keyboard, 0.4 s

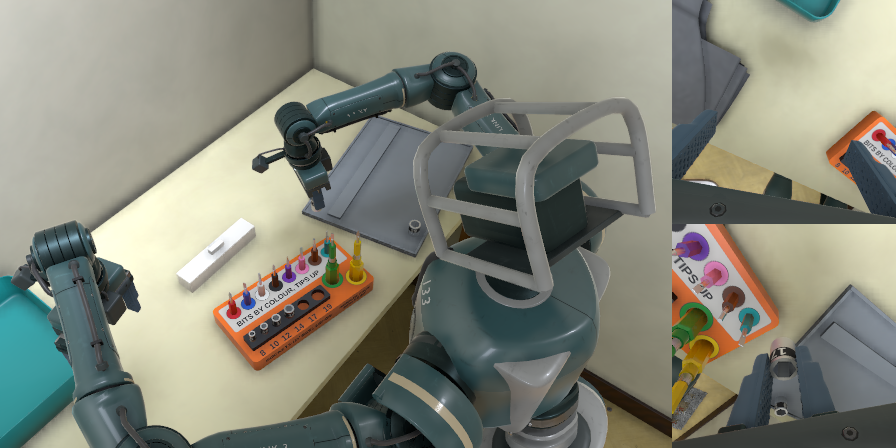R -35 901 851, 16 99 7, -39 0 92, 21. L -337 809 477, 0 100 0, 37 0 93, 110. Base. Camera 1060, 0 76 66, 100 -1 0

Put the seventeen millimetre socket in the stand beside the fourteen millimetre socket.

R> a24 r8 s87 q1 x21
